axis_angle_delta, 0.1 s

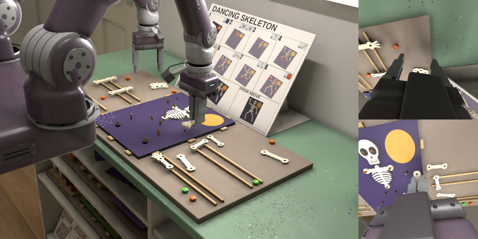R 454 -106 69, 1 -1 -100, 5 -100 1, 9. L 560 288 58, -1 0 -100, 94 -34 -1, 71. Base. Camera -231 -925 610, 54 71 -46, 80 -60 2

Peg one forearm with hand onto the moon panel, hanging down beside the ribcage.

right position: -0.3 2.3 -0.6; rotation: 0.00 0.01 1.00 10.5; gripper: 0.0
left position: 0.0 0.0 0.0
base: 0.0 0.0 0.0
